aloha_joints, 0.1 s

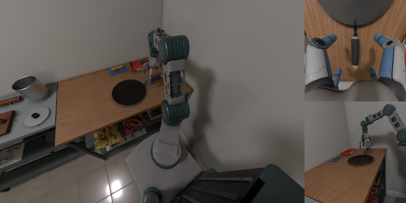R joints 47 -28 20 93 0 67 33, 552 -257 102, 0 0 -100, 62 -79 0, 141, tips 0 -80 158, 80 0 158, 0 80 158, -80 0 158. Torso joints 517. Base. Camera 1 123 660, 49 -32 -81, -55 -83 0
[0.828, -0.486, 0.357, 1.615, -0.006, 1.171, 0.568, 0.88, 0.000, -0.080, 0.158, 0.080, 0.000, 0.158, 0.000, 0.080, 0.158, -0.080, 0.000, 0.158, 0.517, 0.000, 0.000, 0.000]

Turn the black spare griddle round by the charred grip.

[0.831, -0.491, 0.376, 1.653, -0.006, 1.112, 0.570, 0.76, 0.000, -0.068, 0.158, 0.069, 0.000, 0.158, 0.000, 0.069, 0.158, -0.069, 0.000, 0.158, 0.517, 0.000, 0.000, 0.000]
